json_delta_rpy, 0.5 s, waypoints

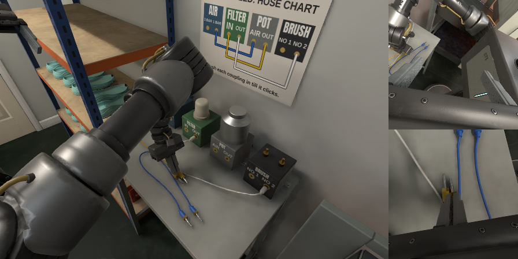R 474 -240 39, -17 -40 -90, -92 40 0, 3. L 321 76 462, -24 -83 -50, -96 13 24, 110. Camera 82 -489 631, 69 31 -66, 43 -90 2

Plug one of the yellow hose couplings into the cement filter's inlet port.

{"right": {"position": {"x": -23.5, "y": -48.7, "z": -2.0}, "rotation": {"roll": -0.2, "pitch": 0.4, "yaw": 0.1}, "grip": 0.00}, "left": {"position": {"x": -0.4, "y": -0.5, "z": 0.0}, "rotation": {"roll": 0.0, "pitch": 0.0, "yaw": -0.2}}}
